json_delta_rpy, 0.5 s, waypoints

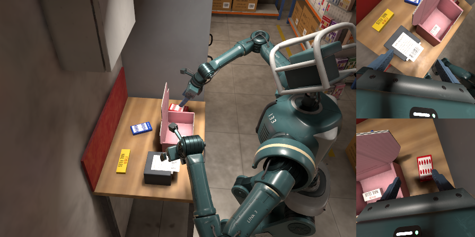R 554 -176 110, 48 11 -87, 22 -98 0, 82. L 406 225 188, 40 -40 -82, -71 -71 1, 110. Base. Camera 138 839 988, 29 -67 -68, -91 -41 1

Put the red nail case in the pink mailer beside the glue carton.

{"right": {"position": {"x": 49.3, "y": -25.4, "z": -61.1}, "rotation": {"roll": 0.1, "pitch": 1.5, "yaw": -4.5}}, "left": {"position": {"x": -0.1, "y": 0.1, "z": -0.3}}, "base": {"forward": 0.0, "left": 0.1, "turn_left": 0.0}}
